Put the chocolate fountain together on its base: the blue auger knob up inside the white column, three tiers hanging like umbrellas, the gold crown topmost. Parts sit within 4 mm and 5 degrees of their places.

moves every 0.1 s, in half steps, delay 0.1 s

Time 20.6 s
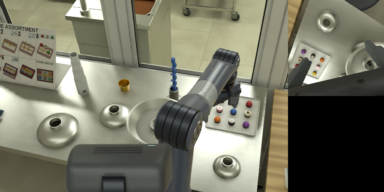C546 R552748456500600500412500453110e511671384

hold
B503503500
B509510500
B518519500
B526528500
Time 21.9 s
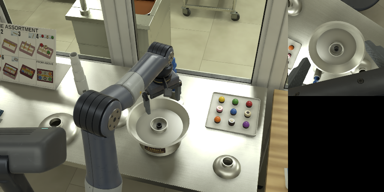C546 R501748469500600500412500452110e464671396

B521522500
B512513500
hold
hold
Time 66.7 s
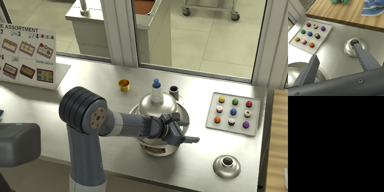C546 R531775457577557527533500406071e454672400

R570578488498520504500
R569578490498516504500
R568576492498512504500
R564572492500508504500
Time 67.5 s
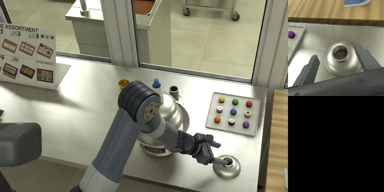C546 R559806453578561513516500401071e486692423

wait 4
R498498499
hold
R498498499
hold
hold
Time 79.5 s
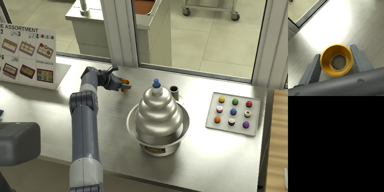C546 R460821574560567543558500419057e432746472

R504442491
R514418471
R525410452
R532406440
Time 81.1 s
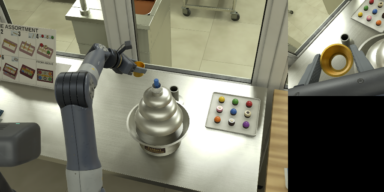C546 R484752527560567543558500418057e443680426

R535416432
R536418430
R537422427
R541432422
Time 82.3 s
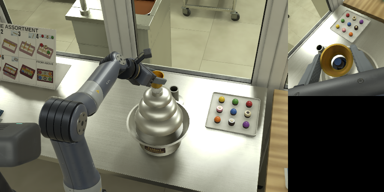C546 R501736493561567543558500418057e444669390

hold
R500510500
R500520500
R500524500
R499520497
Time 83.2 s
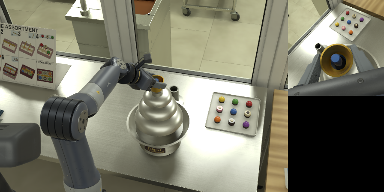C546 R501741493561567543558500418062e444670392

hold
hold
hold
R487486490
R474470480
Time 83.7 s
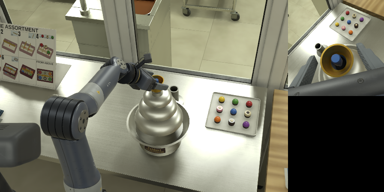C546 R501741493561567543558500418080e444670392

R460454470
R452446465
R447440461
R447440461
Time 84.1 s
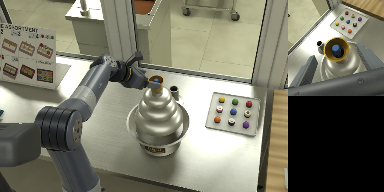C546 R493732487561567543558500418080e441669382

R450444464
R455448468
R463458474
R475474483
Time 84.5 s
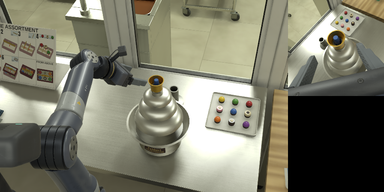C546 R482719479561567543558500418080e441670370

R488486493
hold
hold
hold
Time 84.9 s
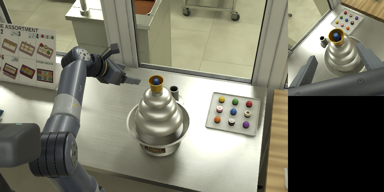C546 R478716477561567543558500418080e441670367

hold
hold
hold
R502502501
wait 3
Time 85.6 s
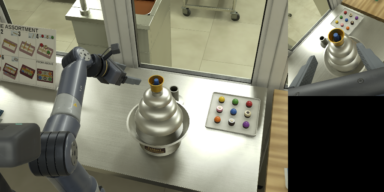C546 R479716477561567543558500418080e441670367

hold
hold
hold
hold
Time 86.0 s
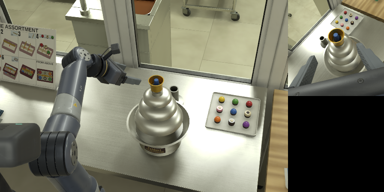C546 R479716477561567543558500418080e441670367

hold
hold
hold
hold
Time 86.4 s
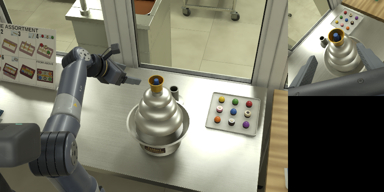C546 R479716477561567543558500418080e441670367

done
